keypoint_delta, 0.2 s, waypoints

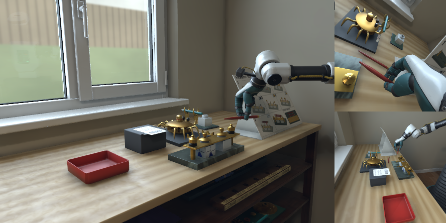R 294 203 1003, 2 100 -4, -38 4 92, 7, tips 15 36 125, 24 57 125, 7 57 126, -10 42 58, -22 41 53. Base. Camera 317, 0 18 98, 100 2 0

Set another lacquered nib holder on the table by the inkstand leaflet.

R528538513494500511503499500t501510498i499496499m499495498r500500500l500500500 B500500500
